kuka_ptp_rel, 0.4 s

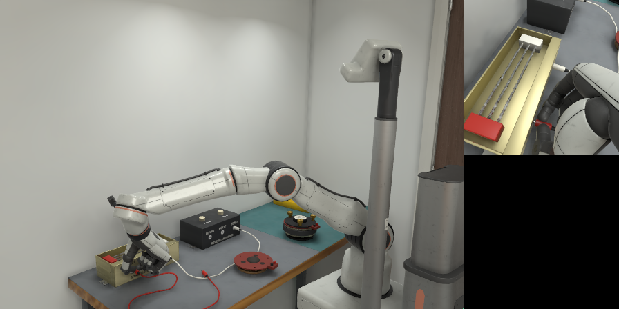R joints -66 52 51 -63 107 128, 479 597 883, 36 28 -89, 14 -96 -25, 0, tips 20 54 154, 26 78 158, 10 64 88, -14 62 79, -31 60 72. Torso joints 415. Camera -604 1065 1489, 77 -61 -20, -62 -79 1

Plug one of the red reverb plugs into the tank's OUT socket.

PTP_REL {A1 -0.07, A2 -0.23, A3 0.30, A4 0.03, A5 -0.05, A6 0.12}
GRIP(0.5)
